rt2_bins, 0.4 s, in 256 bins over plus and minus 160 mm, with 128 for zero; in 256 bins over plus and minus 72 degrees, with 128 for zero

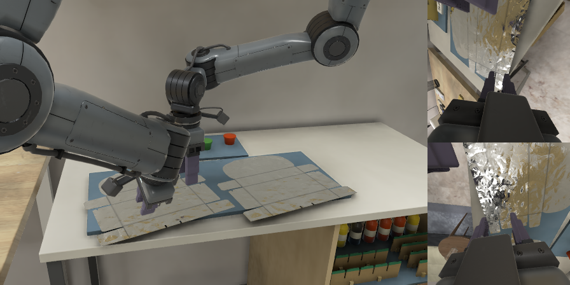R 314 -3 967, 0 0 -100, 98 -18 0, 50. L 275 130 956, 52 -10 -85, -83 16 -53, 20. Base. Camera -330 463 1387, 70 -60 -39, -64 -77 2

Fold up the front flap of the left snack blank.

0 131 127 124 128 128 128 119 128 128 125 128 128 128 200 128 128 128
